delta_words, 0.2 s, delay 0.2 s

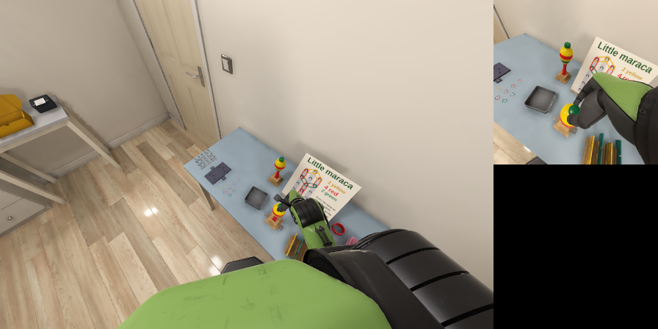R 141 647 248, -35 94 1, 54 20 82, 12, tips 16 28 124, 15 67 125, 6 45 63, -10 43 56. Base. Head -12 55. Camera 863, 0 82 57, 100 0 0

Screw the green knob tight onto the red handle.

R left 3 away 1 tipnear 5 ccw 46 tipright 23 open 4t500497500i500502500m500499504r500499504 B500500500
